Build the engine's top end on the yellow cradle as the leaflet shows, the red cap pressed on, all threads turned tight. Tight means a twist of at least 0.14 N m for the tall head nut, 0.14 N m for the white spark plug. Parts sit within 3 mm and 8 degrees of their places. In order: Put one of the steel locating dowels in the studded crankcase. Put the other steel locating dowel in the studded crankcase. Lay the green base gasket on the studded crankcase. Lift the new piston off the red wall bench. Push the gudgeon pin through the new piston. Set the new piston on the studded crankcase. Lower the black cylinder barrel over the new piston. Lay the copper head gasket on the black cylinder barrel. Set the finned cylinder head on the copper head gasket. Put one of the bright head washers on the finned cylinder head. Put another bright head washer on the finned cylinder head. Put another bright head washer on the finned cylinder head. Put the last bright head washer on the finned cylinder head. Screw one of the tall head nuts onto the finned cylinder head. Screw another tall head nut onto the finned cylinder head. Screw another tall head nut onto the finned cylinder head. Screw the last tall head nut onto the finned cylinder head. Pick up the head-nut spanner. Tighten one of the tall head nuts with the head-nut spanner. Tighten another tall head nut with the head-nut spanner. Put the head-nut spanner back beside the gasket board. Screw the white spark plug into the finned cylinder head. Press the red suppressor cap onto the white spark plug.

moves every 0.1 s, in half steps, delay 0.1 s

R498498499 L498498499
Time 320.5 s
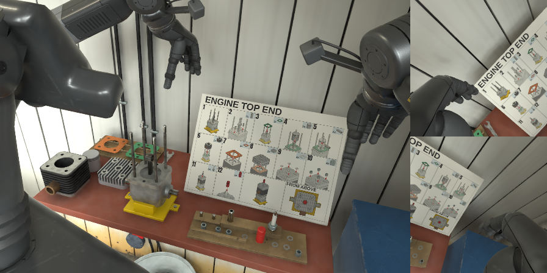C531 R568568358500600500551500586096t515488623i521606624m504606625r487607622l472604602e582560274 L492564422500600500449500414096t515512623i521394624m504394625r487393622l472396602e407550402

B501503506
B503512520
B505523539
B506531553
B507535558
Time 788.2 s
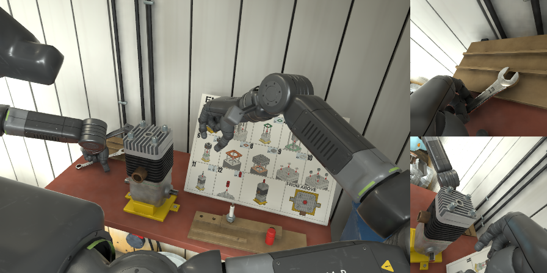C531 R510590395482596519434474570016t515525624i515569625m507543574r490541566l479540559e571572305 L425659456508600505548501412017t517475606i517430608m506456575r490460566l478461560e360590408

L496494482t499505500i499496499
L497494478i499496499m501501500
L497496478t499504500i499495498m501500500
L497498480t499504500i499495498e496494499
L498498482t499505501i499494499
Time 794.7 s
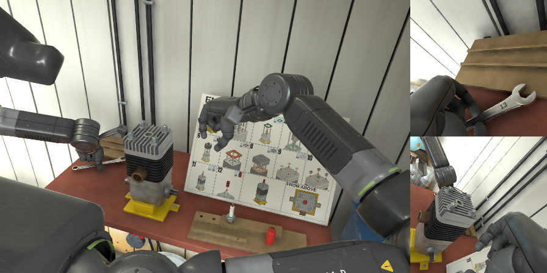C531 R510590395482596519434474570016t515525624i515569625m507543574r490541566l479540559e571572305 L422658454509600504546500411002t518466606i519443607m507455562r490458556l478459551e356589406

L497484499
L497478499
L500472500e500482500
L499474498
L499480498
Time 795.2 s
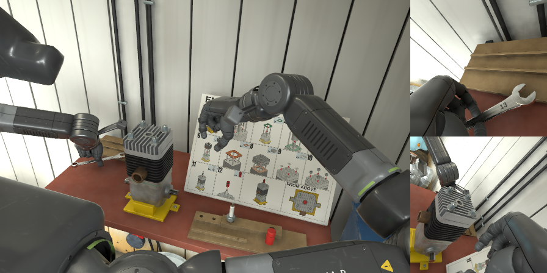C531 R510590395482596519434474570016t515525624i515569625m507543574r490541566l479540559e571571305 L422653454509599504545500411002t518466606i519443607m507455562r490458556l478459551e355586406

L497490499
hold
hold
hold
L501488496500504500500
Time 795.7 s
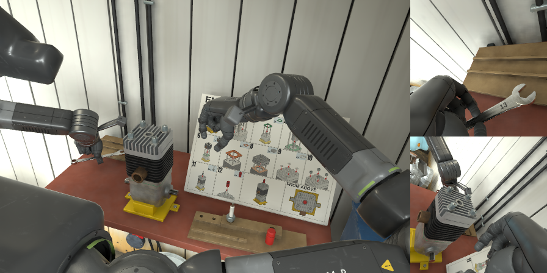C531 R510590395482597519434474570016t515525624i515569625m507543574r490541566l479540559e571571305 L422651454509600504545500411002t518466606i519443607m507455562r490458556l478459551e355586406

L506476492499508503500
L512454485497514503500
L520436478496522506500
L524418473496528506500e499454498
L527408467494532506500
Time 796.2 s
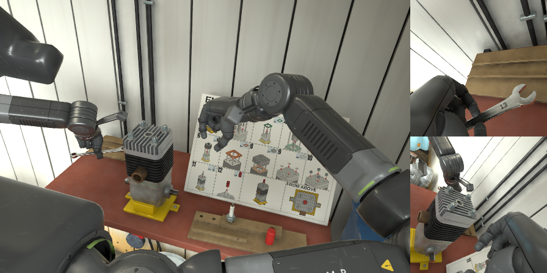C531 R510590395482597519434474570016t515525624i515569625m507543574r490541566l479540559e571572305 L425641451506600501534499406002t518466606i519443607m507455562r490458556l478459551e354579406

L529400467492534507500
L529400467492534507500
L529402467494534508500e511452496
L531402466494536508500e515448495
L531404466492536507500e517450494
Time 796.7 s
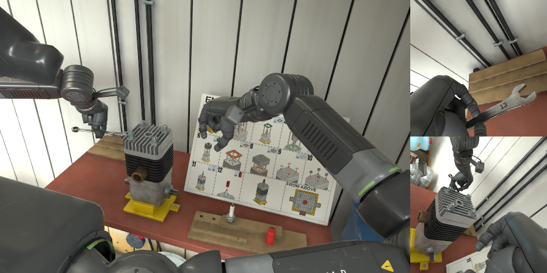C531 R510590395482597519434474570016t515525624i515569625m507543574r490541566l479540559e571572305 L432618443499600495507495400002t518466606i519443607m507455562r490458556l478459551e355569405

L531408466492534507500
L530418464494534508500
L529430467497534510500
L526448470496530508500
L521468476498524505500
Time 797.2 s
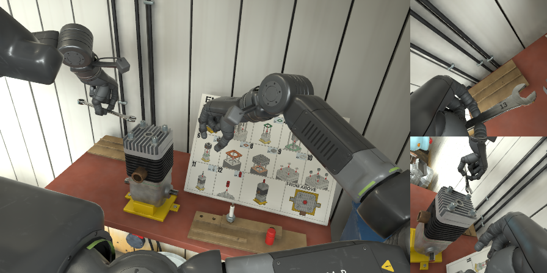C531 R510590395482597519434474570016t515525624i515569625m507543574r490541566l479540559e571572305 L440597434489599491476489403002t518466606i519443607m507455562r490458556l478459551e361558404

L512492485499512503500
L504506494
L499510498
L497504499500500500500
hold
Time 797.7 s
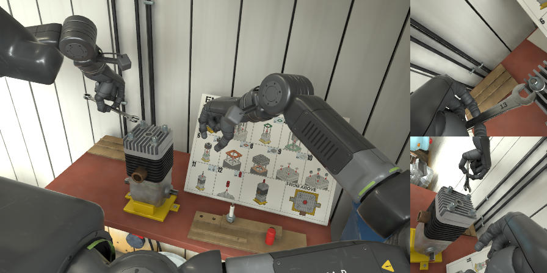C531 R510590395482596519434474570016t515525624i515569625m507543574r490541566l479540559e571572305 L443594431485599492466487407002t518466606i519443607m507455562r490458556l478459551e363557404

hold
L501498504504504501500
L506498506511508500500
L511500502509508501500
L513500500506506500500
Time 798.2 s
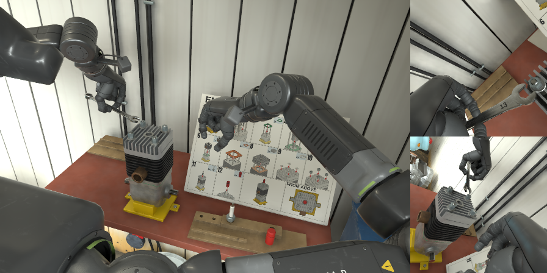C531 R510590395482596519434474570016t515525624i515569625m507543574r490541566l479540559e571572305 L444594432485599497463491408002t518466606i519443607m507455562r490458556l478459551e364557404

L514502497
L513502495
L511502496
L508500497
L504498499
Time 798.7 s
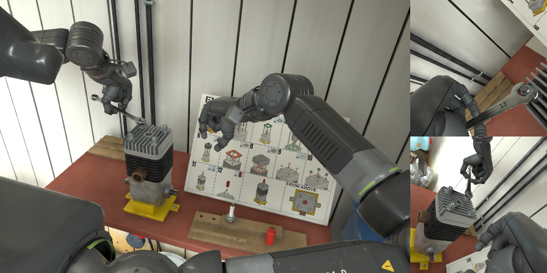C531 R510590395482596519434474570016t515525624i515569625m507543574r490541566l479540559e571572305 L448595432484599498461492408002t518466606i519443607m507455562r490458556l478459551e367557405

hold
L499498498
hold
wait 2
L501498504500514500500e495496498
L506498513500526500500
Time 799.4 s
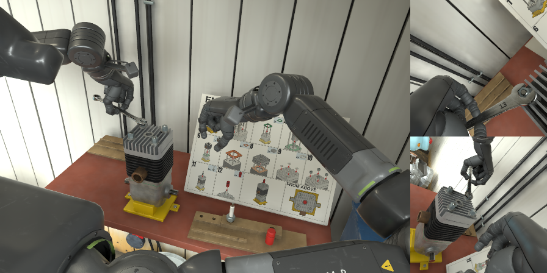C531 R510590395482596519434474570016t515525624i515569625m507543574r490541566l479540559e571571305 L448596432484599499461492408002t518466606i519443608m507455562r490458556l478459551e367557405

L510496516500532500500
L510498516500532500500
L512498515500534500500
L513498514500532500500
L513496512500532500500
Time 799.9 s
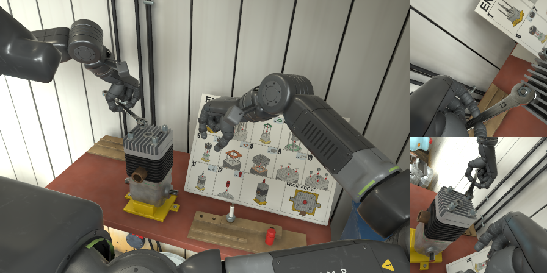C531 R510590395482597519434474570016t515525624i515569625m507543574r490541566l479540559e571571305 L451596436484599502438492422002t518466606i519443607m507455562r490458556l478459551e366559406

L515498512500532500500
L515500512499532498500
L516498509501530497500
L510498505502520499500
hold
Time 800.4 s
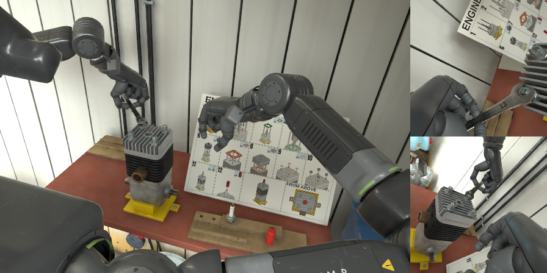C531 R510590395482597519434474570016t515525624i515569625m507543574r490541566l479540559e571571305 L455596440486599507418492443002t518466606i519443607m507455562r490458556l478459551e367563407

hold
hold
L505498502498510501500t502489495r500499499
L512498504498522501500
L517498505500528500500
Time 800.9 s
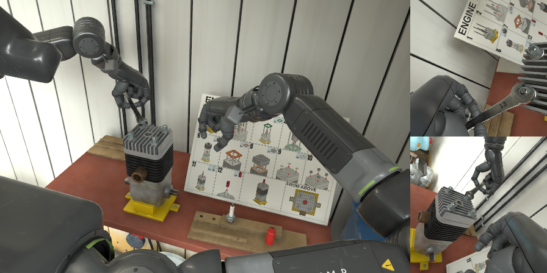C531 R510590395482596519434474570016t515525624i515569625m507543574r490541566l479540559e571571305 L456595441486599508414492450002t518466606i519444607m507455562r490457556l478459551e368564407

L517498505500528500500
L518498504500528500500
L518498504500530500500
L520498502500530500500
L517498500500526500500e520502504
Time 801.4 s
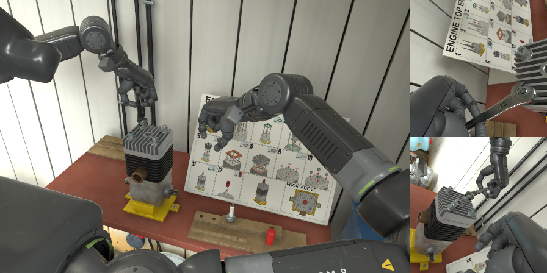C531 R510590395482597519434474570016t515525624i515569625m507543574r490541566l479540559e570571305 L461595443489599511404492474002t519466606i519444607m507455562r490457556l478459551e373567409

L513500500500516500500
L506498498500506500500
hold
hold
L506498498500508500500
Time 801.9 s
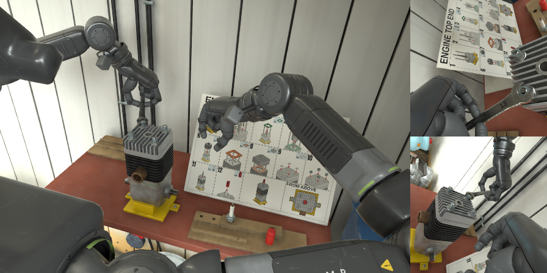C531 R510590395482596519434474570016t515525624i515569625m507543574r490541566l479540559e571571305 L463595443490599512401492485002t519467607i519444607m507455562r490457556l478459551e374567409

L512498498500516500500
L516498497500520500500
L516498497500520500500
hold
L505498496
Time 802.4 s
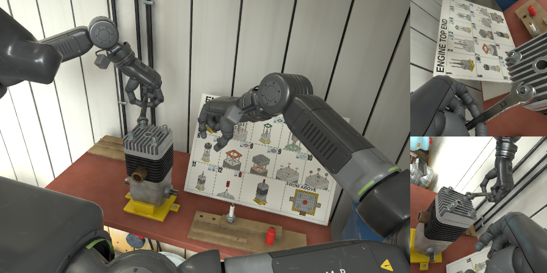C531 R510590395482597519434474570016t515525624i515569625m507543574r490541566l479540559e571571305 L465595444493599514400493497002t519467607i519444607m507455562r490457556l478459551e377569410

hold
hold
L495498498501488502500
L487498498501476502500
L487496498500480500500
hold
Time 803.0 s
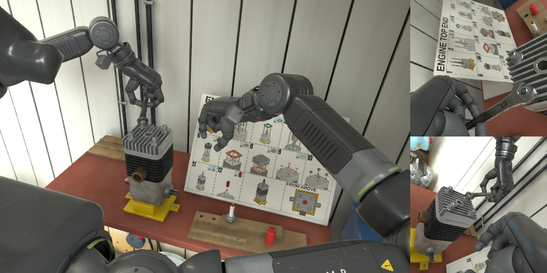C531 R510590395482596519434474570016t515525624i515569625m507543574r490541566l479540559e571571305 L464595444491599513401492489002t519467607i519444607m507455562r490457556l478459551e375568409

hold
L497498499
hold
hold
L495498498t501487494i502510495
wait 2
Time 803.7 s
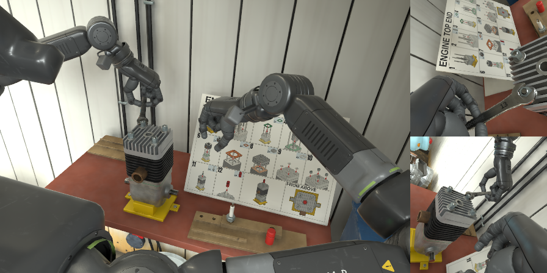C531 R510590395482596519434474570016t515525624i515569625m507543574r490541566l479540559e571571305 L464595444491599513401493488002t519467607i519444607m507455562r490457556l478459551e375568409

hold
L496496506
L494492513498502501500
L491482518
L491474516500500500500
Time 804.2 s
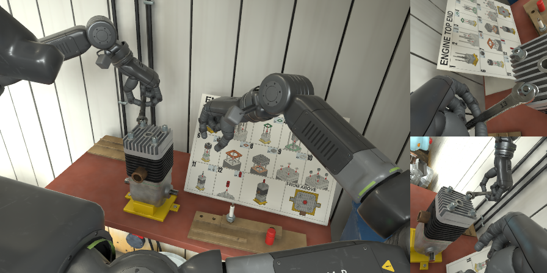C531 R510590395482596519434474570016t515525624i515569625m507543574r490541566l479540559e571571305 L463595445491599512401492488002t519466607i519443608m507455562r490457556l478459551e375568409

L489474500502490499500
L488480479502476499500e481478494
L486488465500466500500e474476492
L486494460500464500500e476478491
L487496458500462500500
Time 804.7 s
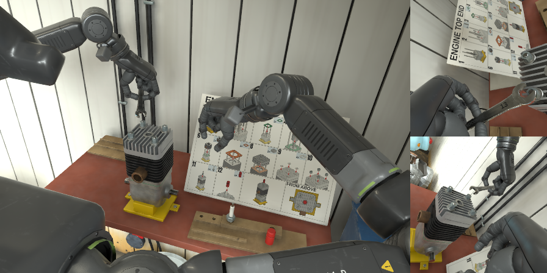C531 R510590395482596519434474570016t515525624i515569625m507543574r490541566l479540559e571572305 L460590442489599511405492471002t519466607i519443608m507455562r490457556l478459551e371563408

L487498456500462500500
L487500456500462500500
L487498458500462500500t502488494i502511493
L487498458498460501500
L487498458498460501500
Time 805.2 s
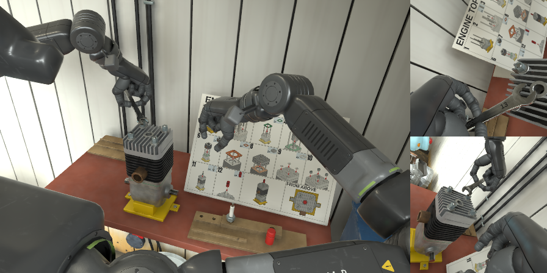C531 R510590395482596519434474570016t515525624i515569625m507543574r490541566l479540559e571571305 L458591432486599507418492443002t519466607i522443608m507455562r490457556l478459551e368559406

L487498458500462500500i495511492e505470490
L487498456500462500500
L487498456500460500500
L487498458500460500500i503511494
L487498458500462500500
